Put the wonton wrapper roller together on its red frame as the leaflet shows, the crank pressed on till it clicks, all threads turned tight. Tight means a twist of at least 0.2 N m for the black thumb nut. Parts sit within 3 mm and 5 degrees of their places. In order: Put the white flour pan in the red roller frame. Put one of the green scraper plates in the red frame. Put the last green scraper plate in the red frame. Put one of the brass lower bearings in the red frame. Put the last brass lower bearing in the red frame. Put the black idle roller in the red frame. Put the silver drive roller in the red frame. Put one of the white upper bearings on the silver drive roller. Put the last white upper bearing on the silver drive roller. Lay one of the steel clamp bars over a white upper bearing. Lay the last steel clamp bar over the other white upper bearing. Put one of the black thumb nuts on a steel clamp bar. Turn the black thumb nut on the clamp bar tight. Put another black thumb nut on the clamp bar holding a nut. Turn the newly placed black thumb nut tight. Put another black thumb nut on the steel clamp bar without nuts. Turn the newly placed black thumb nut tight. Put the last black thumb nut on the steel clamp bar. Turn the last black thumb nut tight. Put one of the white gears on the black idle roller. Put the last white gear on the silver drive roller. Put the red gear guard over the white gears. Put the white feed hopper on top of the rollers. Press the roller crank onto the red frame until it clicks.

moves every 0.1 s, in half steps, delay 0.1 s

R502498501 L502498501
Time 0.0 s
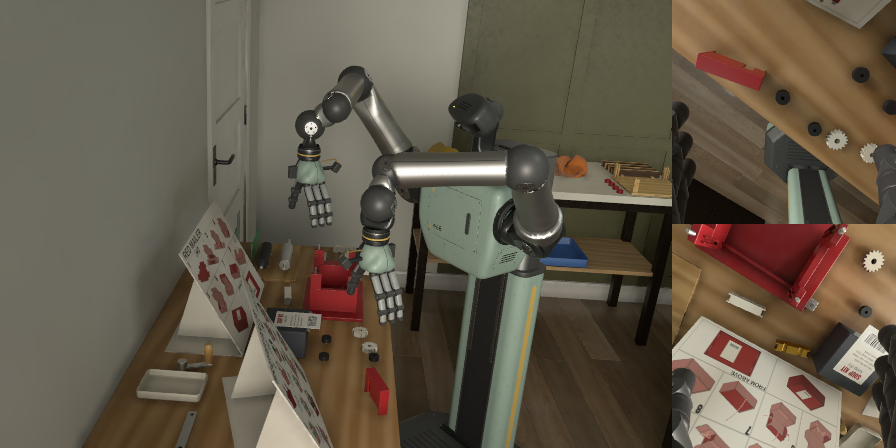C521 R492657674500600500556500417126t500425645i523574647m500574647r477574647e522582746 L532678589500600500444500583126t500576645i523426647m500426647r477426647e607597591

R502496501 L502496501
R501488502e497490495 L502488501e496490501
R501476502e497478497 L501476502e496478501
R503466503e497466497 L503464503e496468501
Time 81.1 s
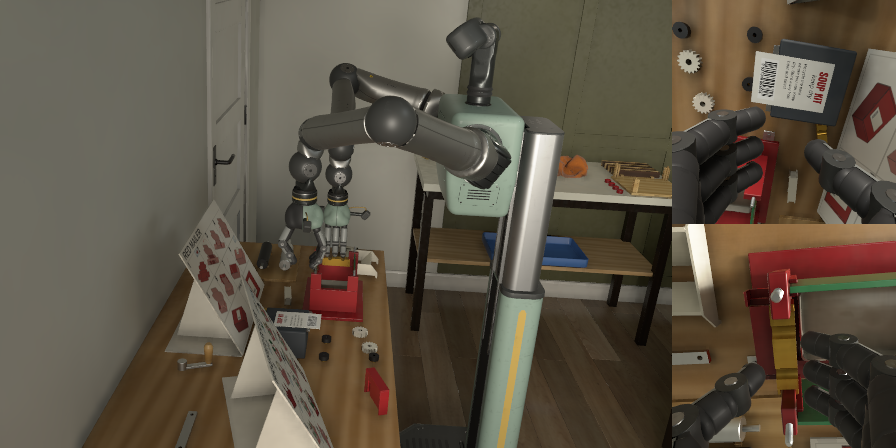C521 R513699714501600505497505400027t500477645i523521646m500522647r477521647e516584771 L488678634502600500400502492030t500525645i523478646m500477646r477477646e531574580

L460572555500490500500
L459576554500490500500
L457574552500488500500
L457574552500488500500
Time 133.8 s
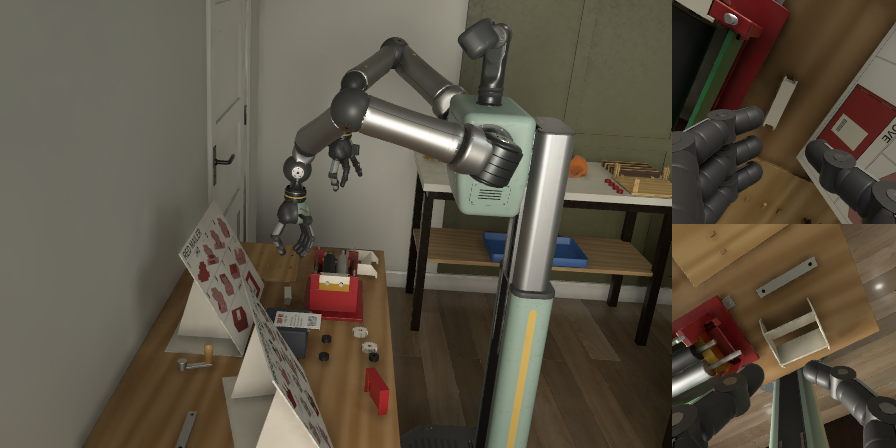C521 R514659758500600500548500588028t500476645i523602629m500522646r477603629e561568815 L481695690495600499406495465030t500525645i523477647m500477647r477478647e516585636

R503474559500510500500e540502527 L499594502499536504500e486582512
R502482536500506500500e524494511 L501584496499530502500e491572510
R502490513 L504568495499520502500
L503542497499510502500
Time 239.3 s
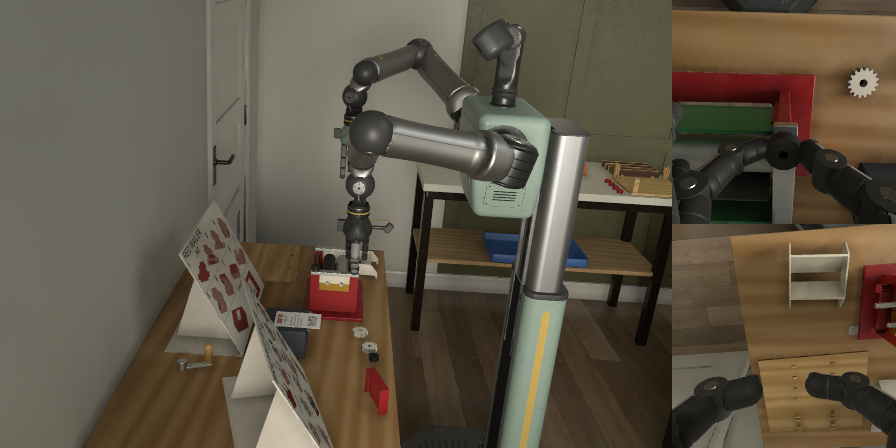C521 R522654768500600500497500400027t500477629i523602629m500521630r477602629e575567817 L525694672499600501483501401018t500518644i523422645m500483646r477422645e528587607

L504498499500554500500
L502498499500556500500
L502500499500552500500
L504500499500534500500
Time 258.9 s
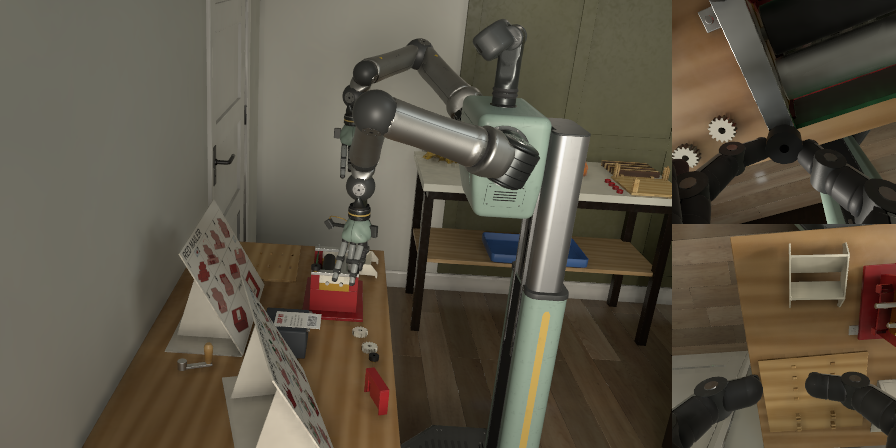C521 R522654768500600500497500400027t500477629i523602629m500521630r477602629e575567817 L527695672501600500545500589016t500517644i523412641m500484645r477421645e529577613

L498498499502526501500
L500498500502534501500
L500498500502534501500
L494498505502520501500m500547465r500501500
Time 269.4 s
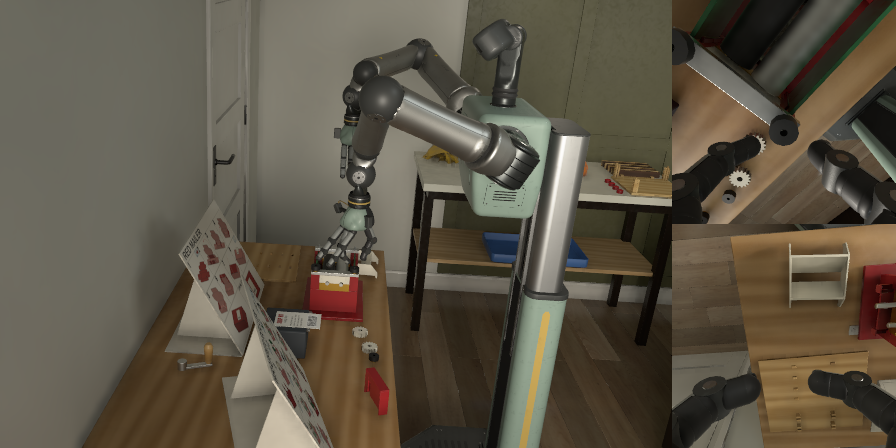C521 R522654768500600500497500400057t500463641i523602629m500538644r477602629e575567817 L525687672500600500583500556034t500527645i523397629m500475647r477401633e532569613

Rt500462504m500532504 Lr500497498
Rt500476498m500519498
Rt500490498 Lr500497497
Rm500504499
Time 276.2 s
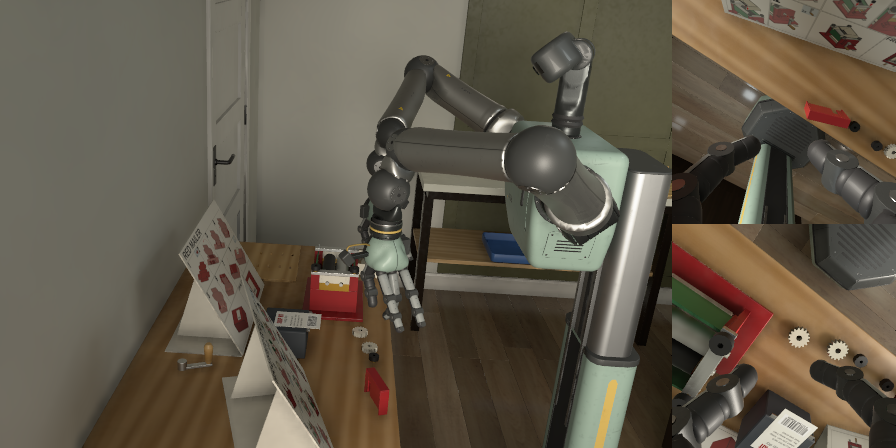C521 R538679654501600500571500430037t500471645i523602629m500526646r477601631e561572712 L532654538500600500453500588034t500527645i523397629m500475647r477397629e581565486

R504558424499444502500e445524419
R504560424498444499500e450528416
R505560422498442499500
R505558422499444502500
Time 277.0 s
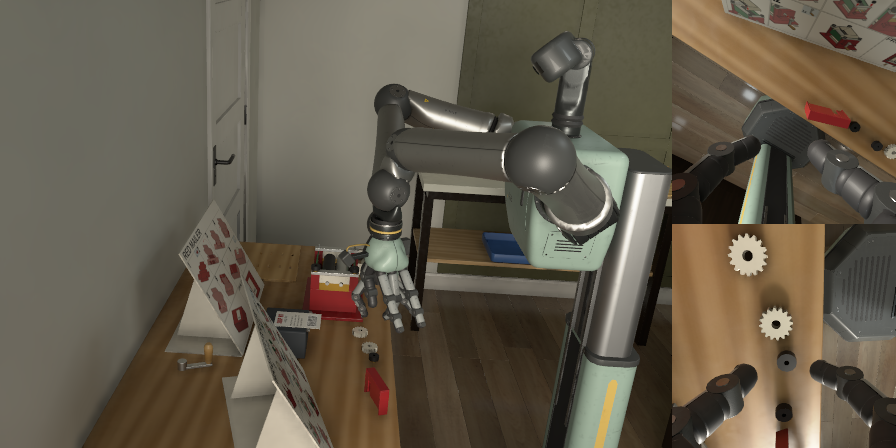C521 R538706620501600500600499509037t500471645i523602629m500526646r477601631e544587674 L532654537500600500453500588034t500527645i523397629m500475647r477397629e581565486

R502560465499464502500
R502550486499480502500
R502528499498490501500
hold
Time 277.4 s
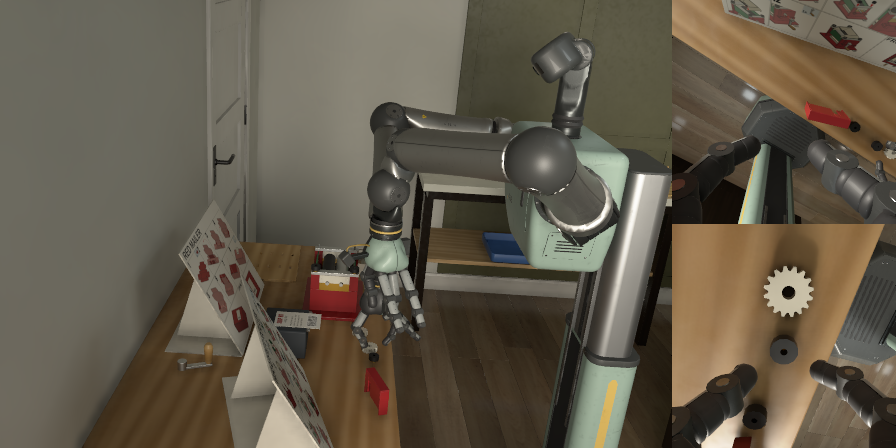C521 R538719612500600500594500533037t500471645i523602629m500526646r477601631e542595666 L532654537500600500453500588034t500527645i523397629m500475647r477397629e581565486

hold
R501498502
hold
hold
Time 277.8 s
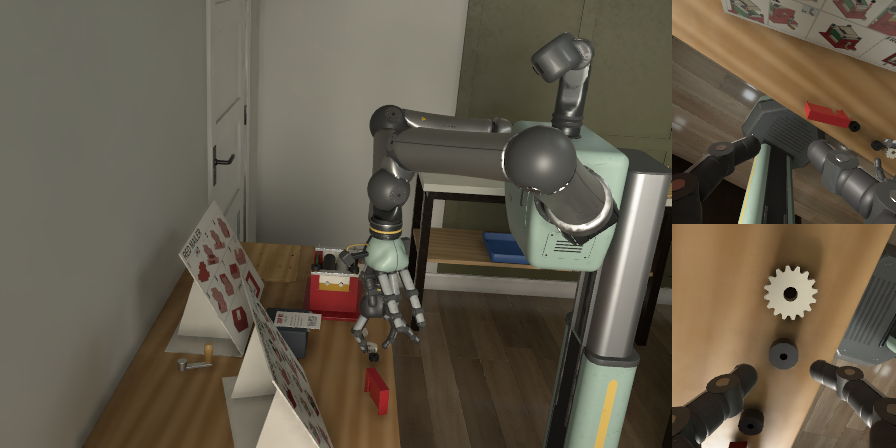C521 R538719613500600499594500533037t500471645i523602629m500526646r477601631e542595667 L532654537500600500453500588034t500527645i523397629m500475647r477397629e581565486

hold
R501500504
hold
hold
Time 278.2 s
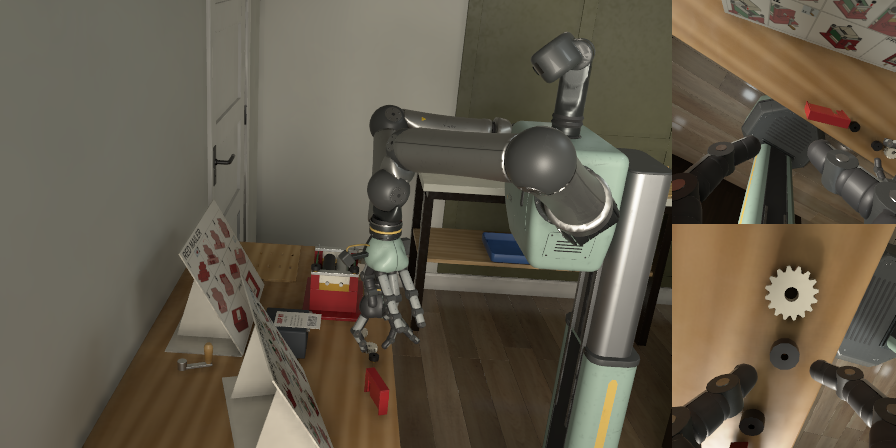C521 R538719613500600499594500533037t500471645i523602629m500526646r477601631e542595667 L532654537500600500453500588034t500527645i523397629m500475647r477397629e581565486

hold
R501500502
R501504502
R503510503502500501500
R503510503e498518499
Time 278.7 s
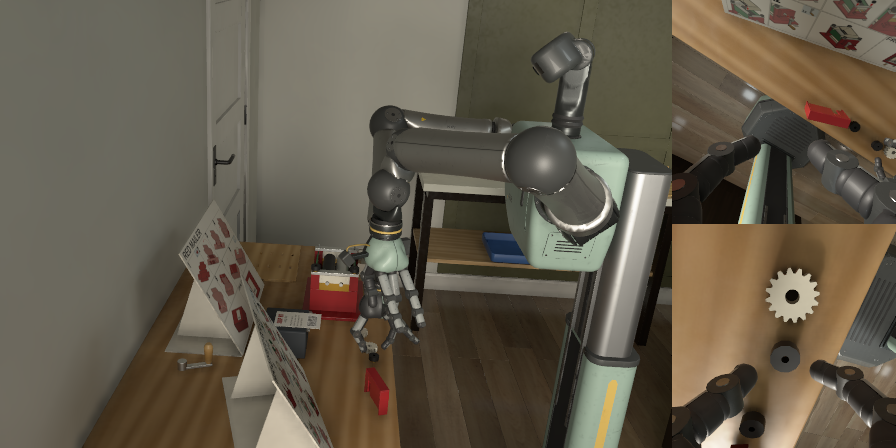C521 R538720613500600500594500533037t500471645i523602629m500526646r477601631e542596666 L532654537500600500453500588034t500527645i523397629m500475647r477397629e581565486

R503510503e498520508
R501510502e498518506
R501510502e499518504
R502510501e499518504
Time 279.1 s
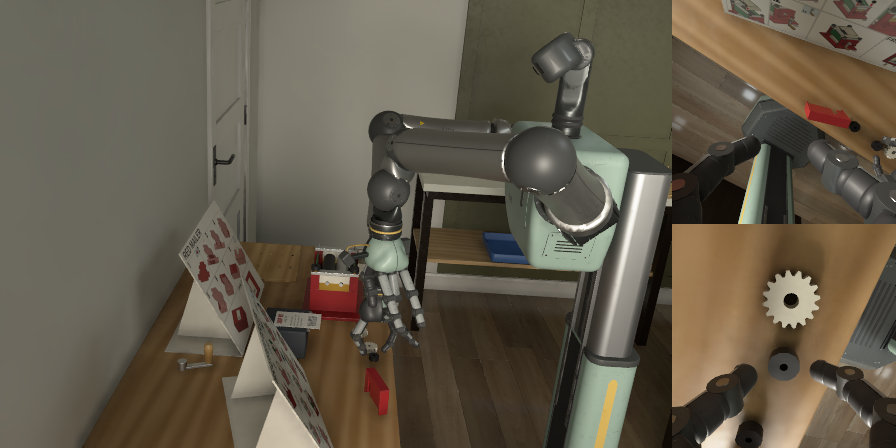C521 R538723613500600500594500533037t500471645i523602629m500526646r477601631e542600668 L532654538500600500453500588034t500527645i523397629m500475647r477397629e581566486

R504510501e499518504
R502508501e499518502
R501510502
R501508502
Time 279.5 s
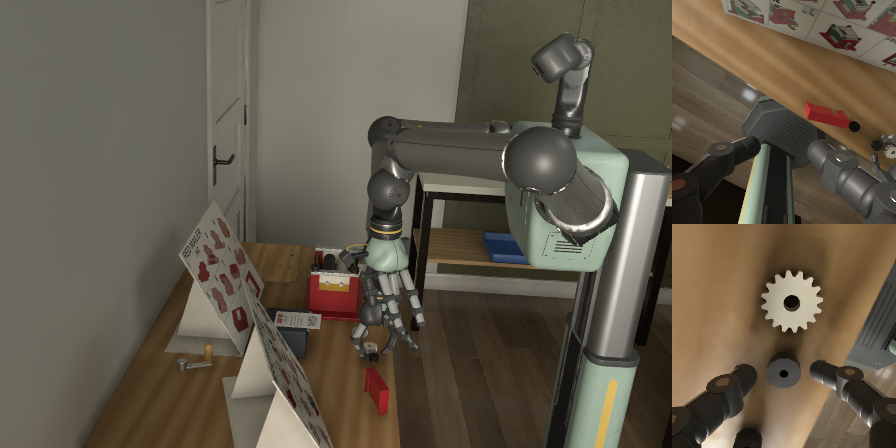C521 R538726613500600500594500533037t500471645i523602629m500526646r477601631e542603668 L532654537500600500453500588034t500527645i523397629m500475647r477397629e581565486

hold
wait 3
Rt500502500m500498500r500502498
Rt500505500m500495500
Rt500509500m500491500
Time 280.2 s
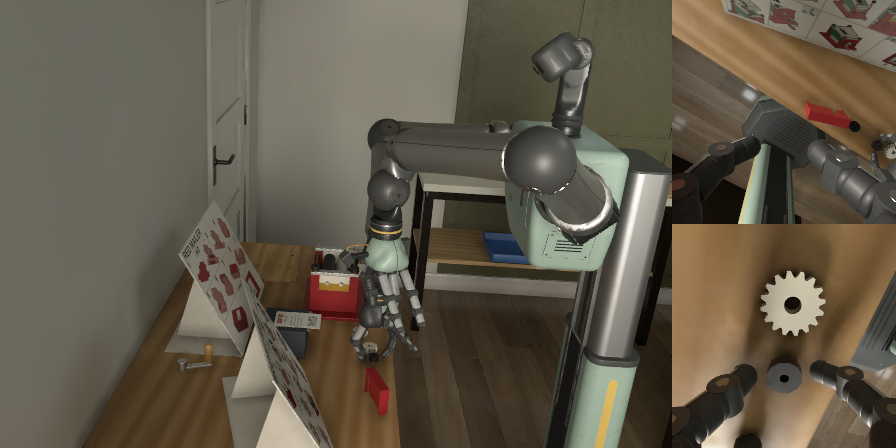C521 R538726613500600500594500533036t500472645i523602629m500526646r477601631e542603668 L532654537500600500453500588034t500527645i523397629m500475647r477397629e581565486

Rt500511500m500490500r500502498
Rt500506499i500499501m500491498r500501499
Rt500518493i500495504m500473488r500499501
Rt500530484i500494505m500457472r500497503
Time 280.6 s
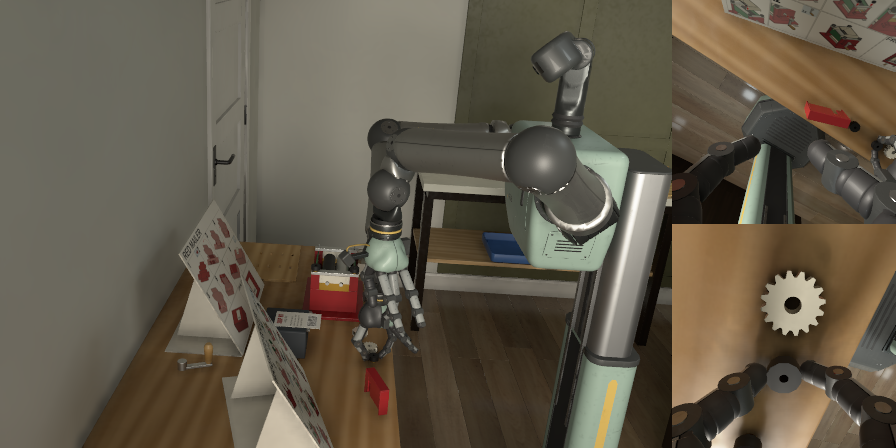C521 R538726613500600500594500533021t500479645i523602630m500518646r477600632e542603668 L532654537500600500453500588034t500527645i523397629m500475647r477397629e581565486

Rt500535479i500494505m500452464r500494505
Ri500494505r500493505
Rt500535480i500493505m500451464r500493505
Rt500534480i500493505m500451463
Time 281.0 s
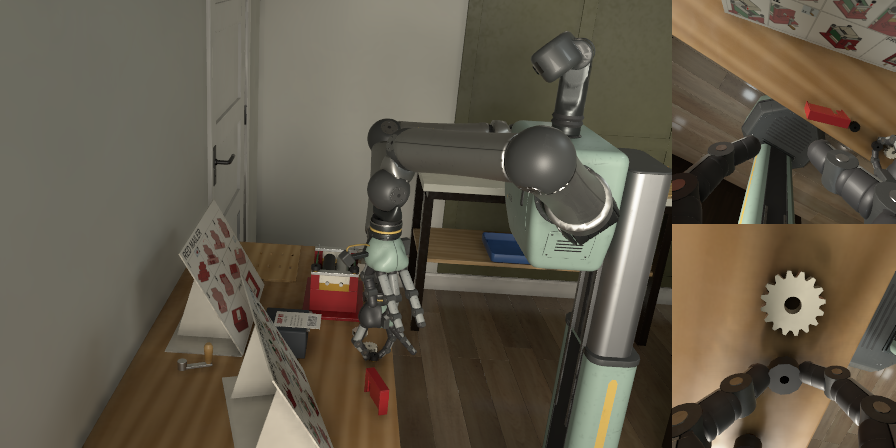C521 R538726613500600500594500533018t500482643i523594636m500517646r477592638e542603668 L532654537500600500453500588034t500527645i523397629m500475647r477397629e581565486

Ri500493504r500494504
Ri500493504r500494504
R503490503i500493504e500502508
R501462504500496500500i500493504e501498525
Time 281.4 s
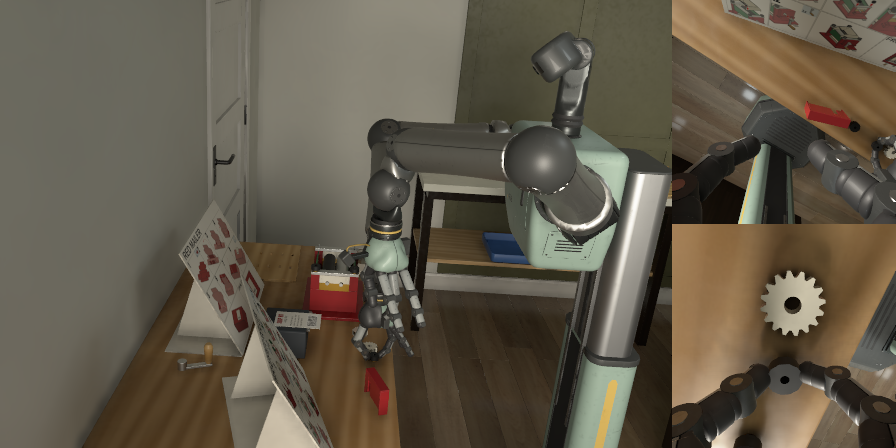C521 R538726613500600500594500533018t500482643i523586641m500517646r477587641e542603669 L532654537500600500453500588034t500527645i523397629m500475647r477397629e581565486

R499436510500492500500i500493503
R494416521500484500500
R490408533500476500500
R484408545500472500500
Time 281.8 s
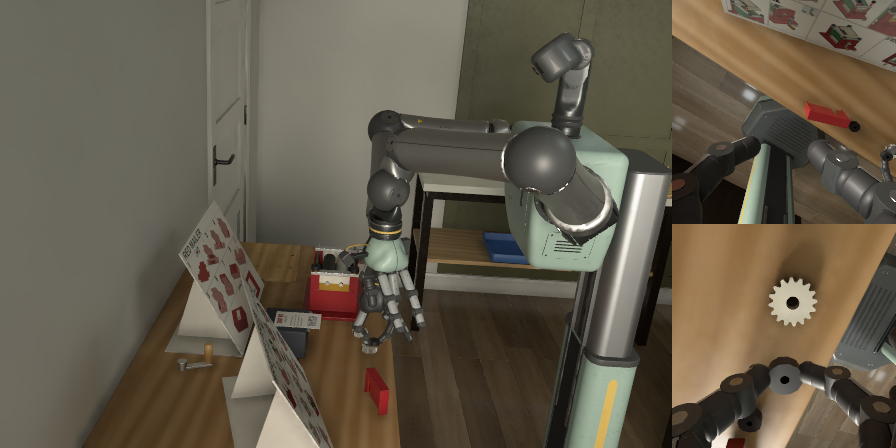C521 R537709618500600500590500544018t500482643i523578645m500517646r477585642e543593677 L532654538500600500453500588034t500527645i523397629m500475647r477397629e581565486

R481416555500472500500
R479422563500474500500
R477432570501474498500
R474450580501472498500e532454560
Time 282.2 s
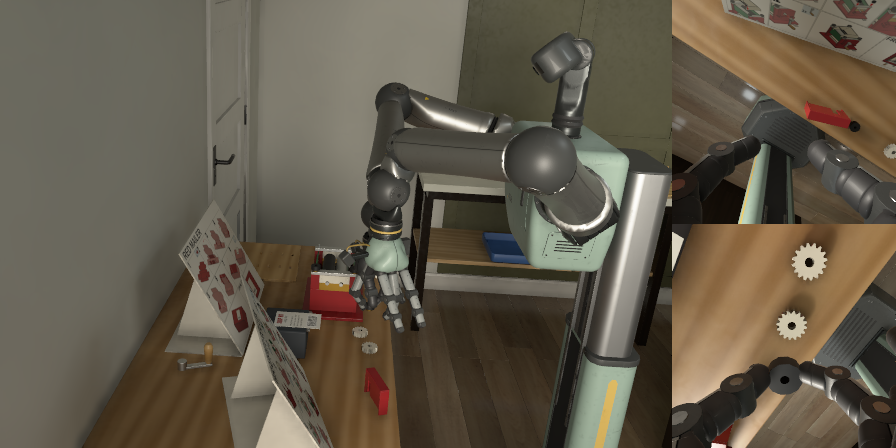C521 R533693629499600500580500560018t500482643i523578645m500517646r477585642e549579691 L532654538500600500453500588034t500527645i523397629m500475647r477397629e581565486

R470468587500472500500
R468478593500472500500
R467486596500474500500e529508571
R467490596502474501500e527522571
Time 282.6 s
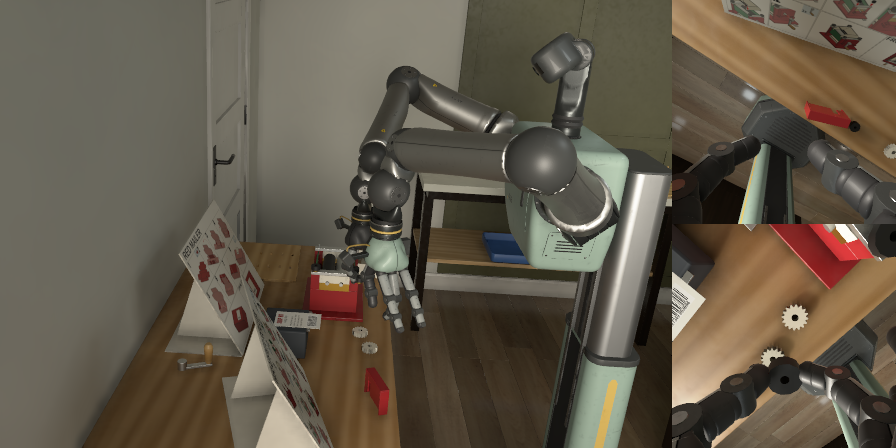C521 R524686651500600500564500577017t500482643i523578645m500517646r477585642e556575706 L532654537500600500453500588034t500527645i523397629m500475647r477397629e582566486

R467490596502472501500e527524563
R467488595502472501500e529516555
R468488593502472501500e529520550
R467486595502472501500
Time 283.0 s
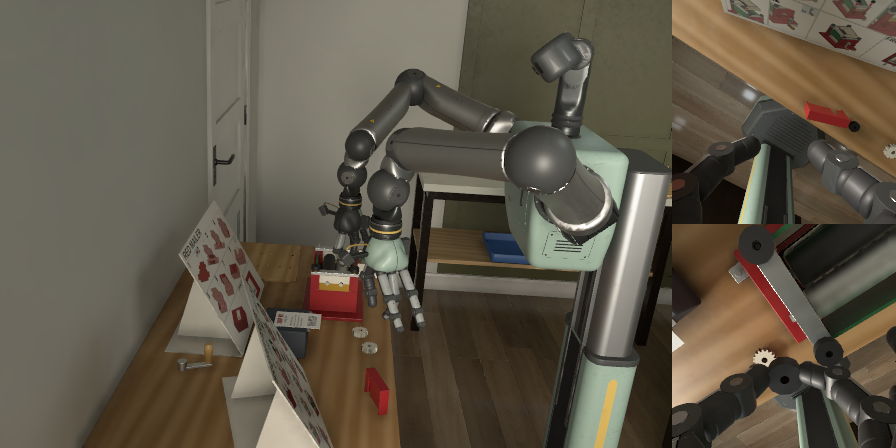C521 R518684669500600501549499587017t500482643i523578645m500517646r477585642e563580720 L532654538500600500453500588034t500527645i523397629m500475647r477397629e582566486

R467488595500474500500
R467488595500474500500
R468488593502472501500e515512521
R468488593502472501500e508514515
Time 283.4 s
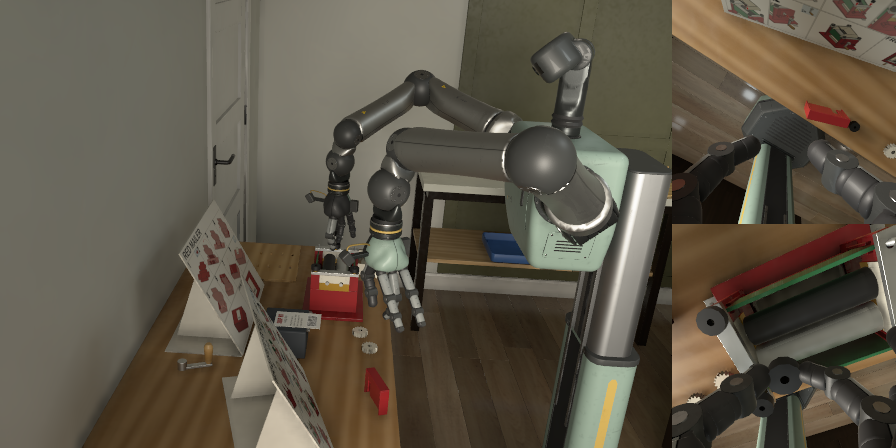C521 R509682693500600501527499596017t500482643i523578645m500517646r477585642e569581727 L532654538500600500453500588034t500527645i523397629m500475647r477397629e582566486

R468490591500472500500
R469496589502474501500
R472506577502476501500
R484524547502482501500e489522497
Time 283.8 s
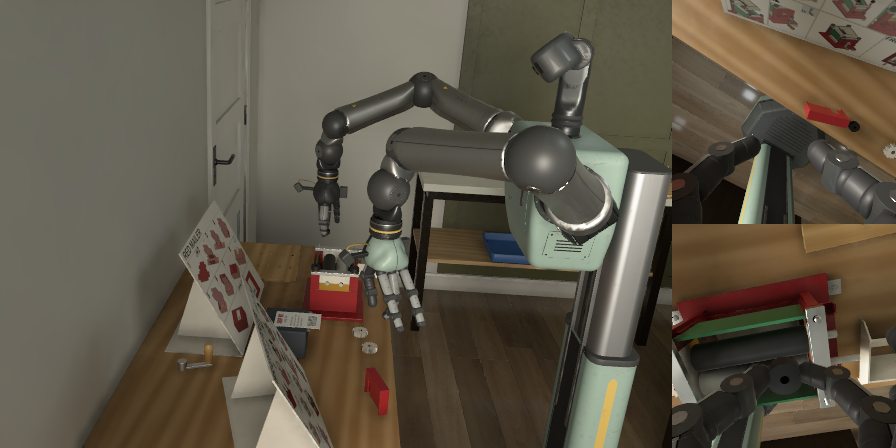C521 R503681710500600501510499599017t500482643i523578645m500517646r477585642e570582728 L532654538500600500453500588034t500527645i523397629m500475647r477397629e581565486

R494534521502490501500e488532498
R500520506500496500500e492524500
Re496508499
hold
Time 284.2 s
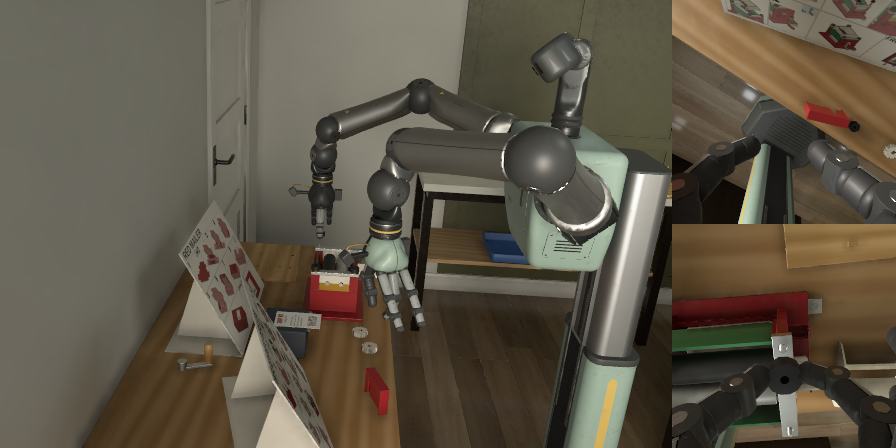C521 R501686715500600501503499600017t500482643i523578645m500517646r477585642e569586729 L531654538500600500453500588034t500527645i523397629m500475647r477397629e582565486

hold
R502498499
hold
R501500496
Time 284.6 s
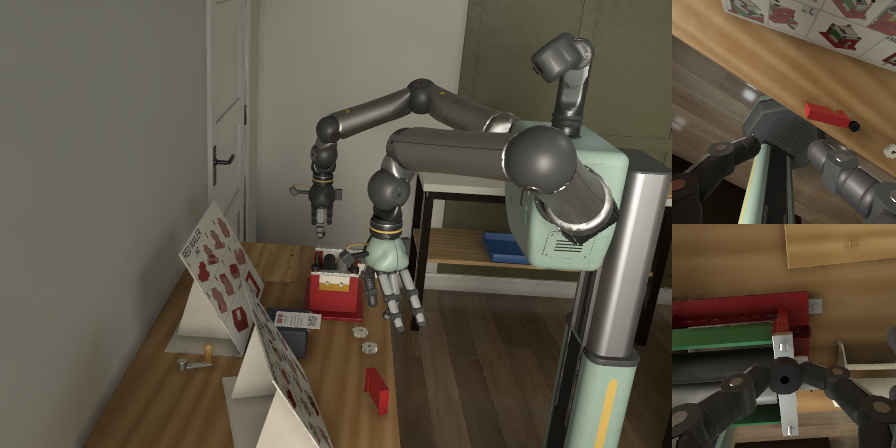C521 R501686715500600501503499600017t500482643i523578645m500517646r477585642e569586729 L532654538500600500453500588034t500527645i523397629m500475647r477397629e581565486

hold
hold
hold
R499498502
R494498505498500501500
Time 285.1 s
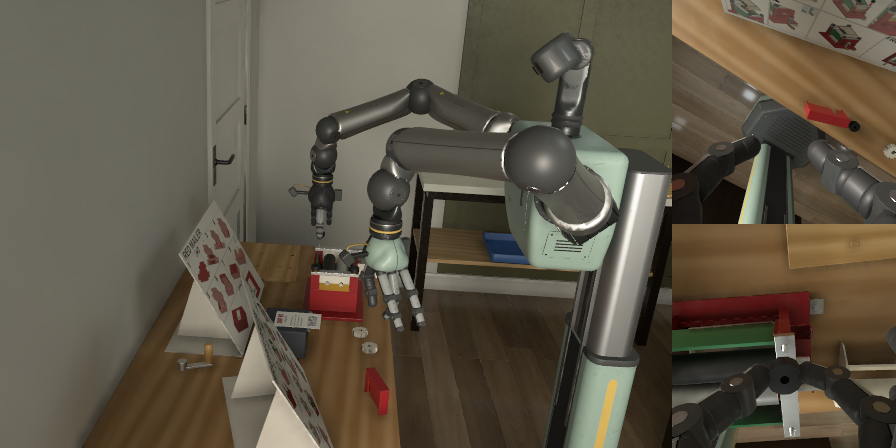C521 R501686714500600501503499600017t500482643i523578645m500517646r477585642e569586729 L532654538500600500453500588034t500527645i523397629m500475647r477397629e581565486

R497500503
hold
hold
hold
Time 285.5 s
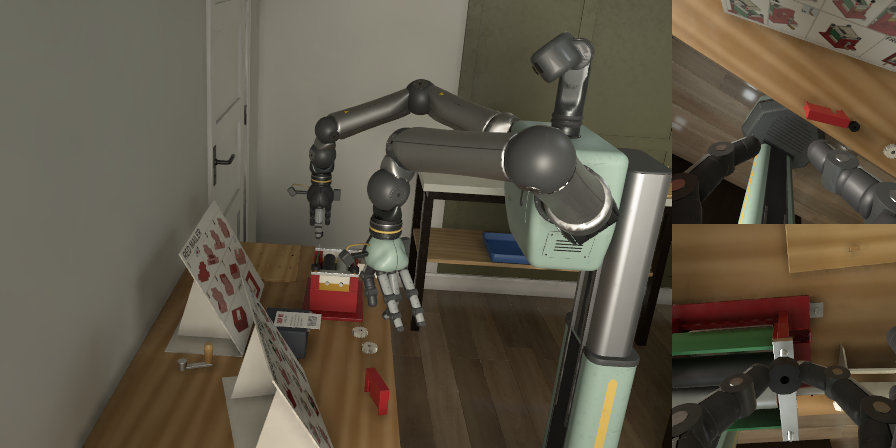C521 R500686715500600500503500600017t500482643i523578645m500517646r477585642e569587729 L532654538500600500453500588034t500527645i523397629m500475647r477397629e581565486

hold
R502510499
R502522499t500533481i500499501m500450462
R502526499
R502520501
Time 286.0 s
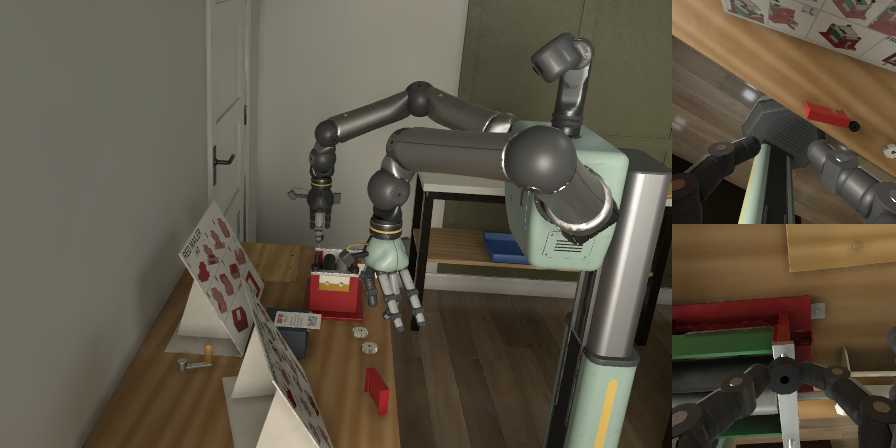C521 R500691715500600500503500600017t500482643i523578645m500517646r477585642e568589728 L532654538500600500453500588034t500527645i523397629m500475647r477397629e581565486

R502512501
R502508501
R502504499
hold
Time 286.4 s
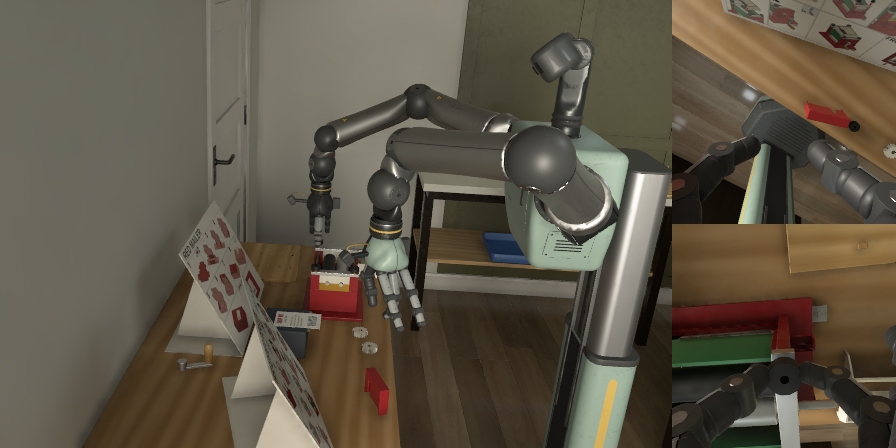C521 R500693715500600500503500600018t500482643i523577645m500517646r477585642e567590728 L532654538500600500453500588034t500527645i523397629m500475647r477397629e581565486

hold
hold
R500502500
R502506501
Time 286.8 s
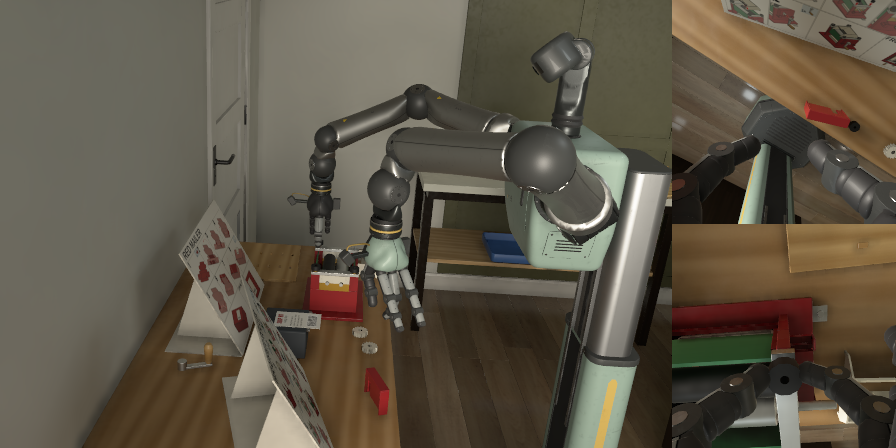C521 R500693715500600500503500600018t500482643i523577645m500517645r477585642e567590728 L532654538500600500453500588034t500527645i523397629m500475647r477397629e581565486

R502496499
R500496500
hold
hold
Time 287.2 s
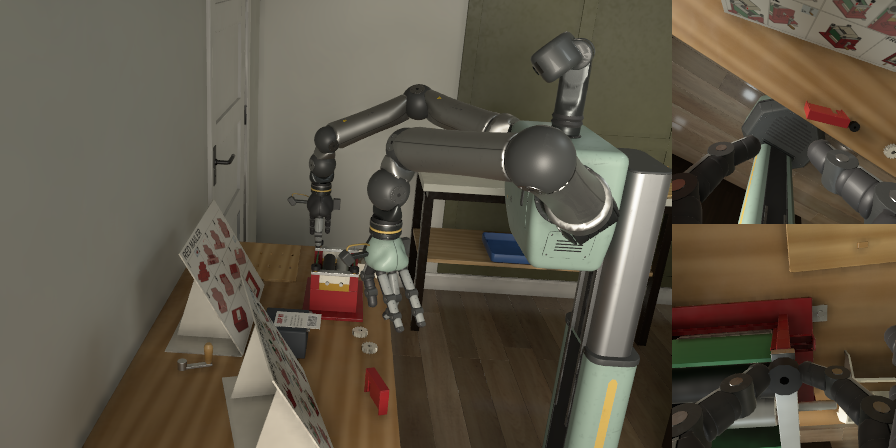C521 R500693715500600501503499600018t500482643i523577645m500517645r477585642e567590728 L532654538500600500453500588034t500527645i523397629m500475647r477397629e581565486

hold
hold
R500498500498518499500
R500498500498538499500
R501498498499550502500
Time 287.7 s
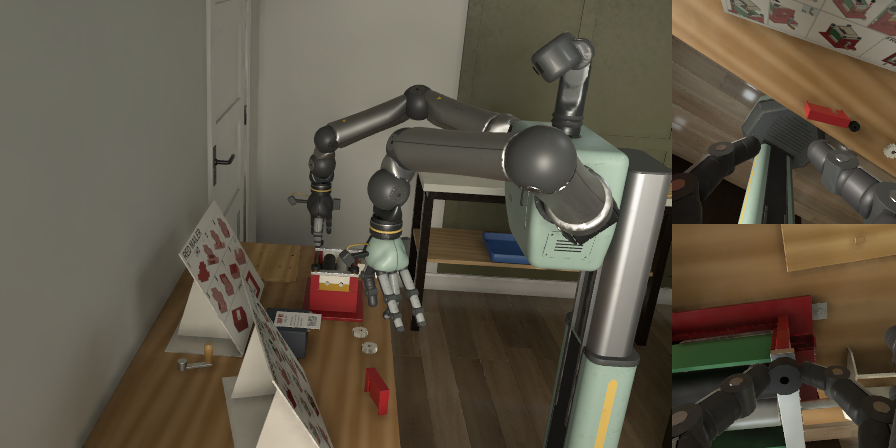C521 R500693715500600500521500598018t500482643i523577645m500517645r477585642e567591728 L532654538500600500453500588034t500527645i523397629m500475647r477397629e581565486

R501498498499554502500
R501496498500556500500
R499498498500552500500
R499498498499532502500
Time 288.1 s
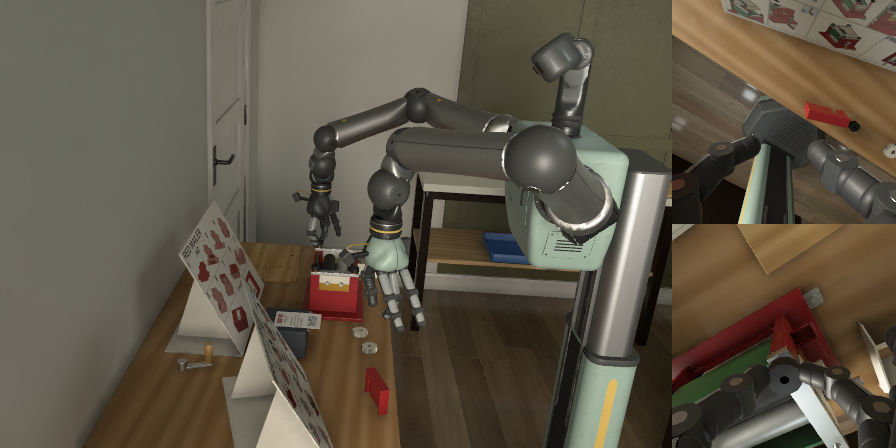C521 R500693715500600501554499584018t500482643i523577645m500517645r477585642e567593729 L532654538500600500453500588034t500527645i523397629m500475647r477397629e581565486

hold
hold
R503496497t500526487m500459474
R509496497t500509497m500484494
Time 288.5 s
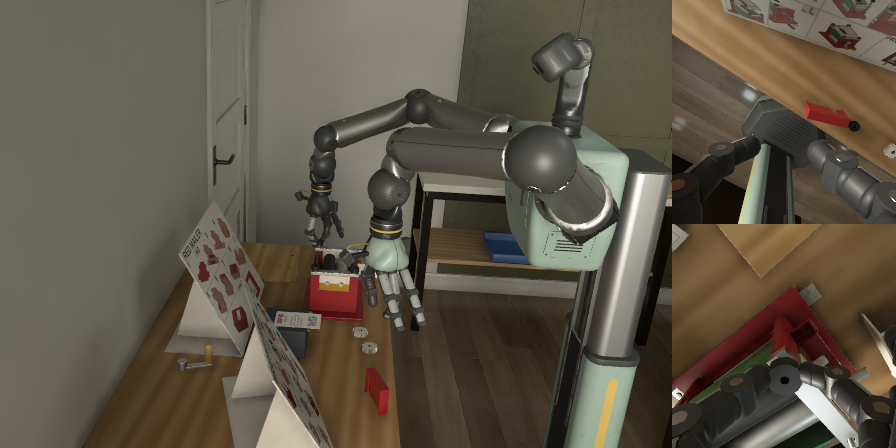C521 R500693715500600501558500581018t500482643i523577645m500517646r477585642e568594730 L532654538500600500453500588034t500527645i523397629m500475647r477397629e581565486

R515496492498500499500t500499500m500500501
R524496489
R538498499m500500499
R542498515t500500499m500500499
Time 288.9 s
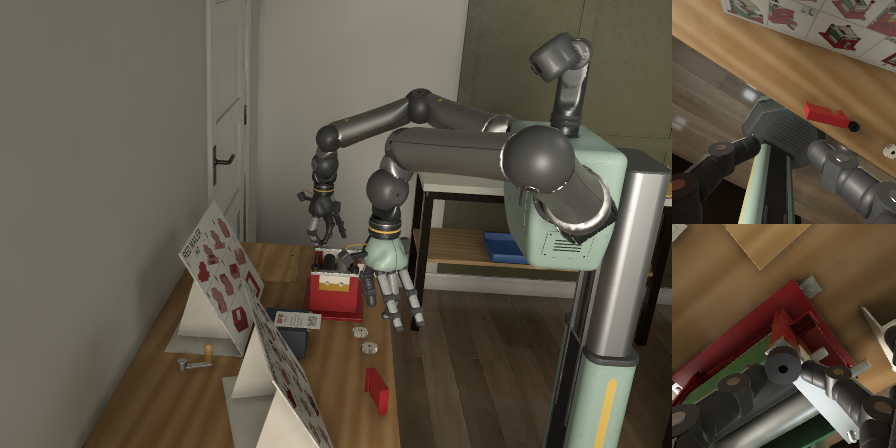C521 R505693714500600500558500581022t500478644i523577645m500518646r477585642e571593733 L532654538500600500453500588034t500527645i523397629m500475647r477397629e582565486

R512498522t500498500m500503500
R477500527t500500499m500503500
R460500534
R459502538
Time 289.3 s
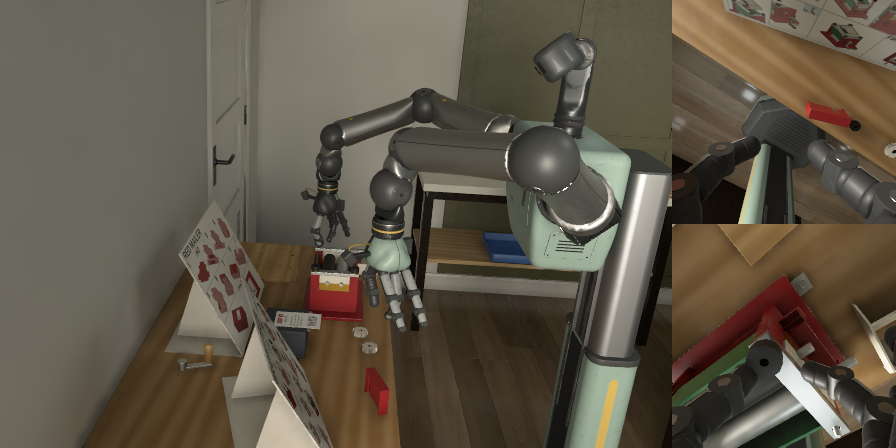C521 R502693717500600499557501582034t500469645i523577645m500520646r477585642e570594732 L532654537500600500453500588034t500527645i523397629m500475647r477397629e582565486

R460502500t500511497
R463500457t500510497
R492496450t500503500i500511495m500501501r500507495
R527496466t500498502i500516491m500502501r500512491
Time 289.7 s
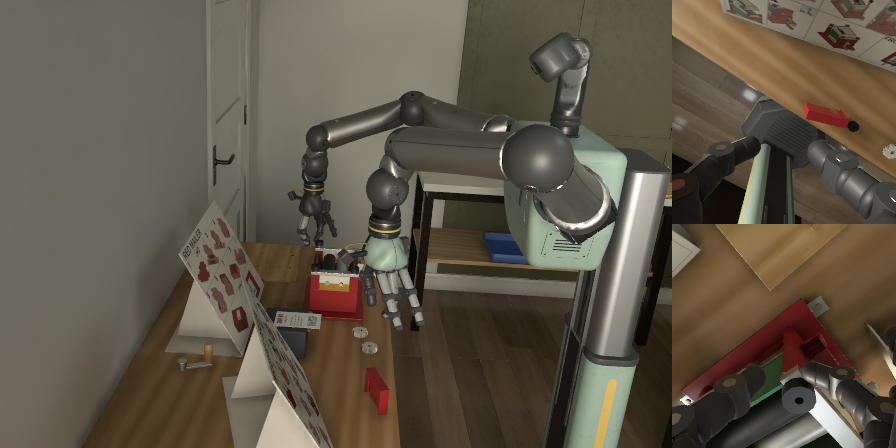C521 R495693714500600500558500581026t500479643i523580645m500523646r477586642e564595726 L531654538500600500453500588034t500527645i523397629m500475647r477397629e581565486

R541496467t500497502r500512491
R544498465i500509493
R544498505i500506496m500489497e529494528
R544498547i500504497m500492498
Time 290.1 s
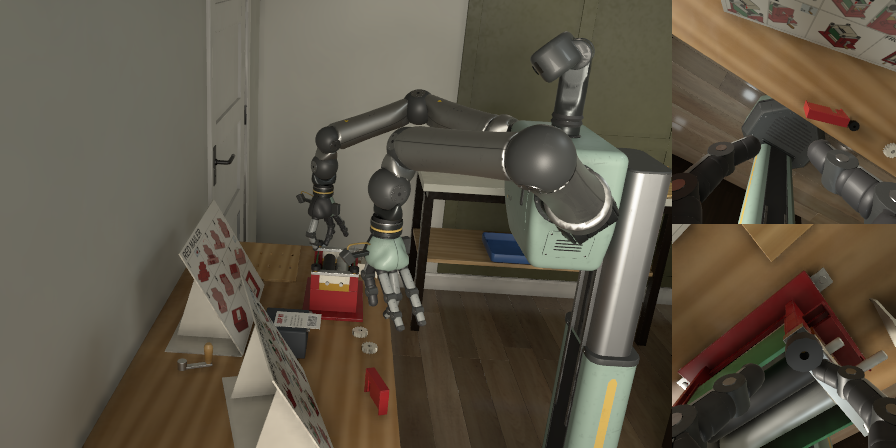C521 R504693711500600500558500581030t500476645i523594636m500524647r477597633e570594732 L532654538500600500453500588034t500527645i523397629m500475647r477397629e582565486

R514498550t500499500i500505496m500498499r500503498
R479500533i500505496m500501500r500504497
R461500532m500502501
R460502536
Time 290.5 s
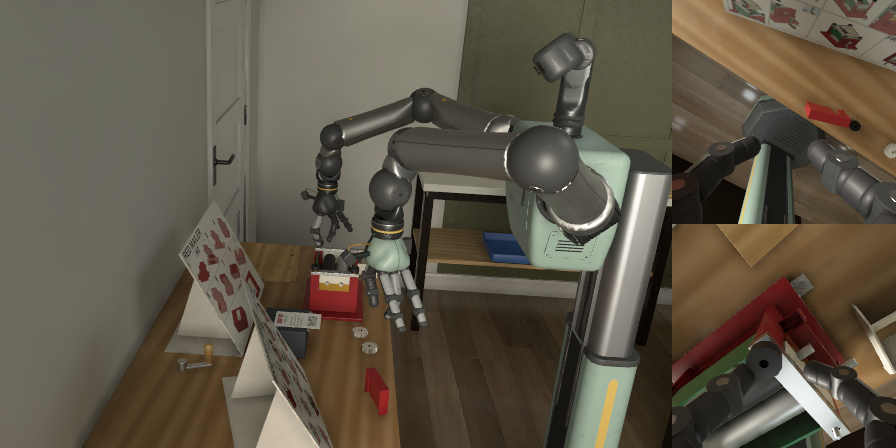C521 R501693719500600499557501582037t500468646i523601631m500523646r477601631e570594732 L532654537500600500453500588034t500527645i523397629m500475647r477397629e582565486

R461502499t500509499
R461500455t500508499
R493496448t500503500i500501499r500502498
R527496464t500500499
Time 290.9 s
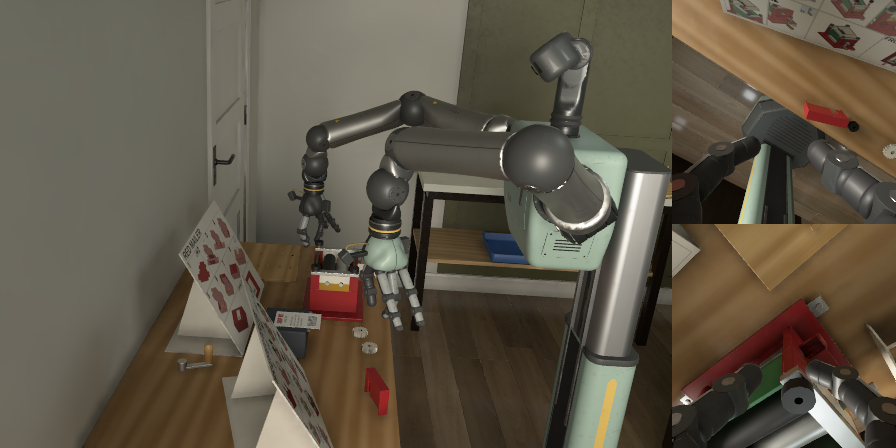C521 R495693714500600500558500581031t500476645i523601630m500525647r477601631e564594726 L531654538500600500453500588034t500527645i523397629m500475647r477397629e581565486

R541496468t500499500
R543498467m500492498
R544496505m500489498r500503497
R544498547
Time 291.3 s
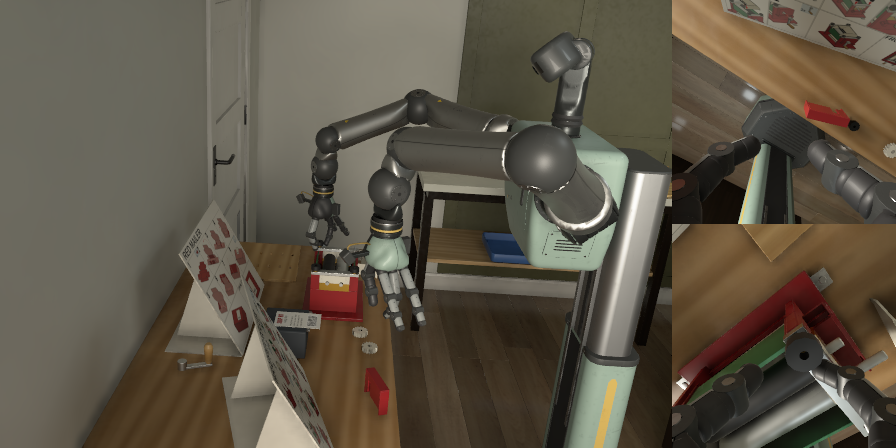C521 R504693710500600500558500581031t500475645i523602630m500524647r477600631e570594732 L532654538500600500453500588034t500527645i523397629m500475647r477397629e582565486

R514500550m500499500
R478500533
R462500530
R460500534m500501500
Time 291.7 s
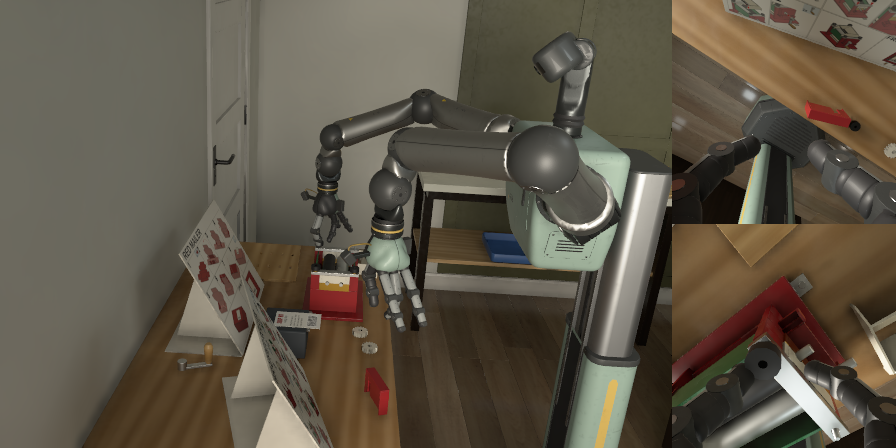C521 R502693718500600499557501582037t500468646i523602630m500523646r477600631e570594732 L532654537500600500453500588034t500527645i523397629m500475647r477397629e582565486

R459502498t500509498
R461500455t500508498
R490496449t500503499
R526494464t500500501e507494506
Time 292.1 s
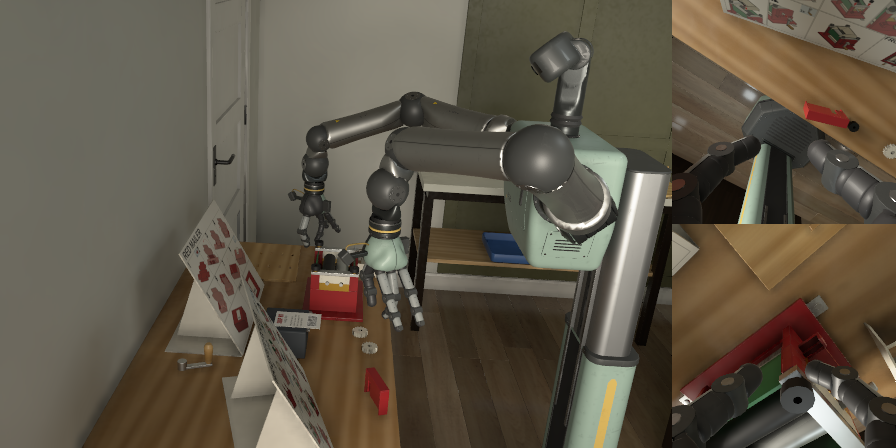C521 R495693714500600500558500581031t500476644i523602630m500525647r477600631e564595726 L531654538500600500453500588034t500527645i523397629m500475647r477397629e581565486

R543498469t500499501e518492518
R543498467m500492499
R544498505m500489498
R544498547
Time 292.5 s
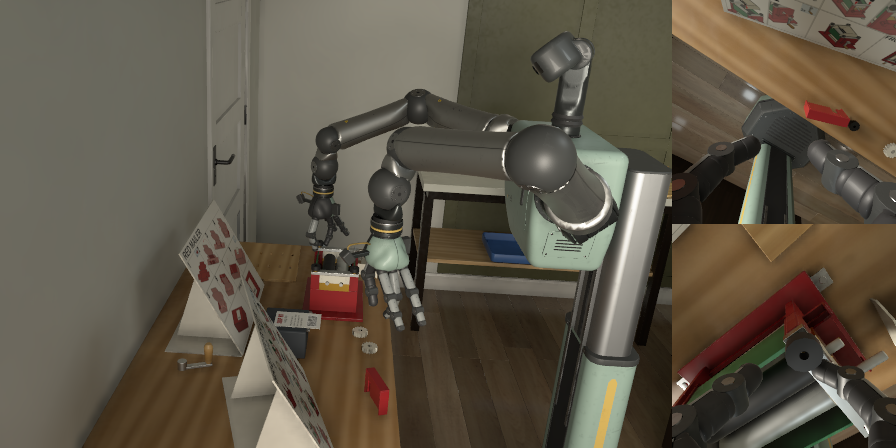C521 R504693710500600500558500581031t500475645i523602630m500524647r477600631e570594732 L532654538500600500453500588034t500527645i523397629m500475647r477397629e582565486

R514500550m500499500
R478500533
R462500530t500501499
R467500540t500506498m500501500
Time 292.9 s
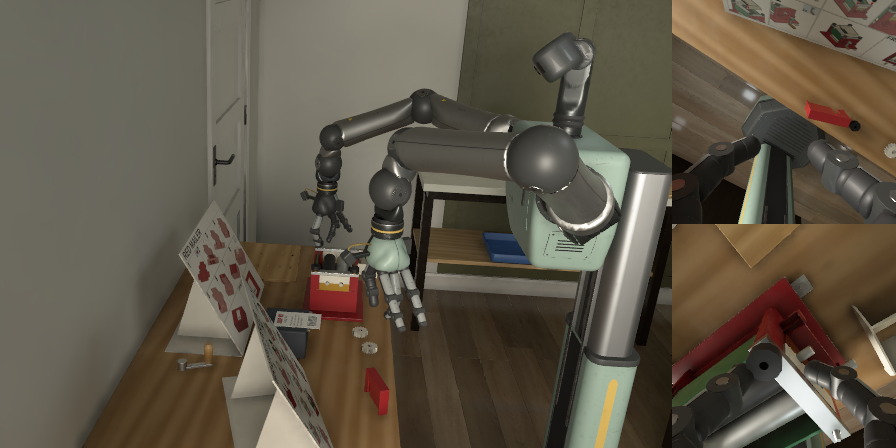C521 R502693718500600499557501582037t500468646i523602630m500523647r477600631e570594732 L532654537500600500453500588034t500527645i523397629m500475647r477397629e582565486

R484502531t500509498
Rt500509498
hold
Rt500504499
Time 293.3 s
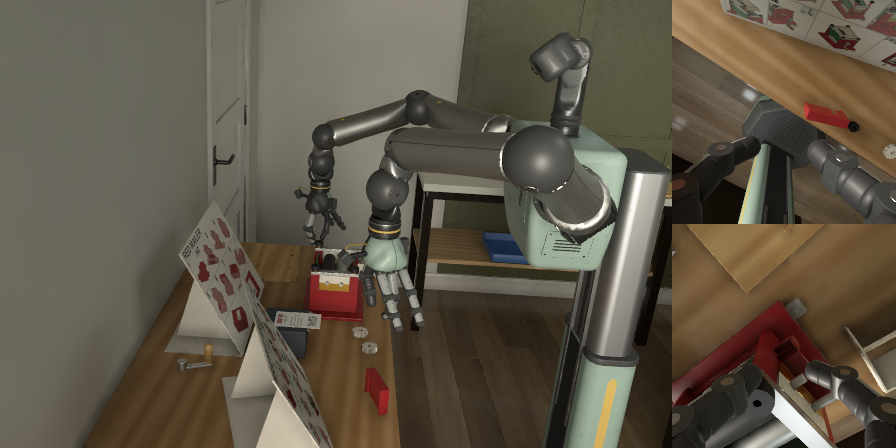C521 R500694722500600499558500581030t500476645i523602630m500523647r477600631e569595731 L532654538500600500453500588034t500527645i523397629m500475647r477397629e581565486

R498496491
R477498464
R464498439
R491498447t500499500
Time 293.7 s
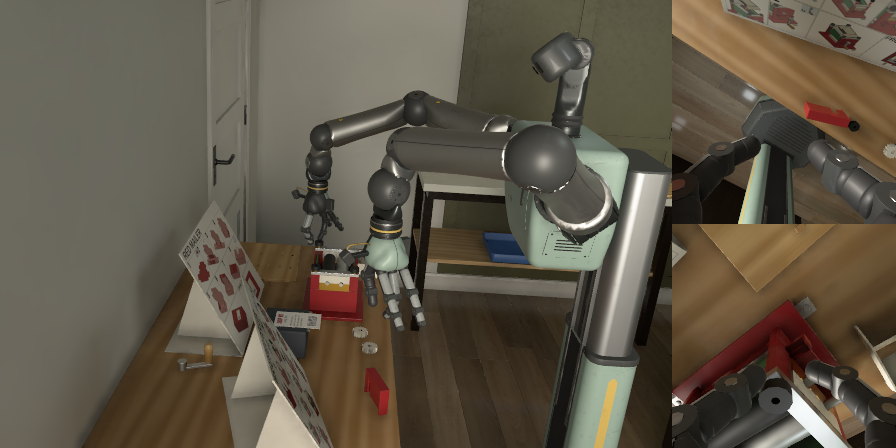C521 R495694715500600500558500581027t500478644i523602630m500523647r477600631e564595726 L532654538500600500453500588034t500527645i523397629m500475647r477397629e581565486

R525496466t500497501
R543498469
R543498467m500491499
R544496505m500488498
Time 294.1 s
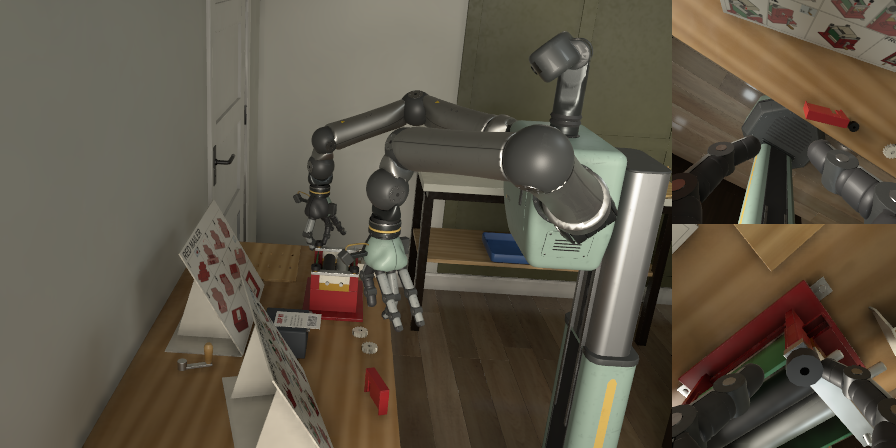C521 R502694709500600500558500581035t500476645i523602630m500528647r477600631e568594730 L532654538500600500453500588034t500527645i523397629m500475647r477397629e582565486

R544498547
R515500548m500498499
R479500533m500501500
R461498532
